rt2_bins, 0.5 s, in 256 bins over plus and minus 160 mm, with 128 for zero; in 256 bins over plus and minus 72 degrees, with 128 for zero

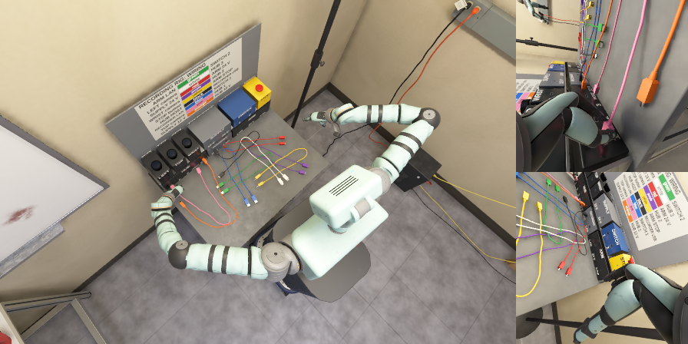R 432 -331 200, 15 -21 -97, 82 57 0, 61, tips 13 -11 103, 13 89 104, 5 37 63. L 600 372 41, 57 7 -82, -10 99 2, 6, tips 13 -26 105, 13 -51 106, 6 -38 52. Base. Camera 108 336 1304, 24 -25 -94, -61 -79 6

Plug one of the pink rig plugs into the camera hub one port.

0 128 128 128 128 128 128 63 128 128 128 128 128 128 128 128 128 133 128 128 128 128 128 255 128 125 127 129 131 127 128 128 128 128 128 128
